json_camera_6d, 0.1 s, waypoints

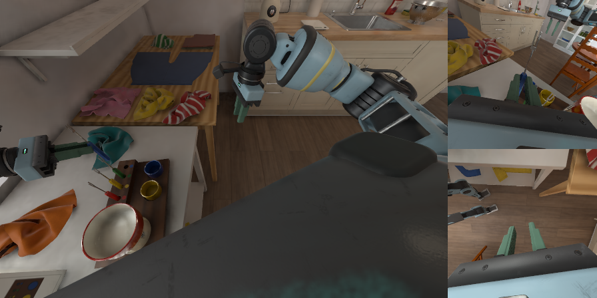R 50 -113 495, -14 61 78, -27 -78 56, 28. L -395 -4 431, 79 -24 56, 55 67 -50, 12. Base. Head -26 54. Camera 540, 0 -58 -81
{"right": {"position": [0.050, -0.113, 0.495], "rotation": [-0.953, 0.130, -0.273, -0.268, -0.782, 0.562], "gripper": 0.028}, "left": {"position": [-0.395, -0.004, 0.431], "rotation": [0.253, -0.704, -0.663, 0.555, 0.667, -0.497], "gripper": 0.012}, "base": [0.000, 0.000, 0.000], "head": [-0.449, 0.949]}

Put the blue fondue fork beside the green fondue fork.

{"right": {"position": [0.051, -0.113, 0.494], "rotation": [-0.953, 0.119, -0.278, -0.262, -0.785, 0.561], "gripper": 0.028}, "left": {"position": [-0.385, 0.006, 0.462], "rotation": [0.252, -0.705, -0.663, 0.557, 0.666, -0.497], "gripper": 0.009}, "base": [0.000, 0.000, 0.000], "head": [-0.432, 0.940]}
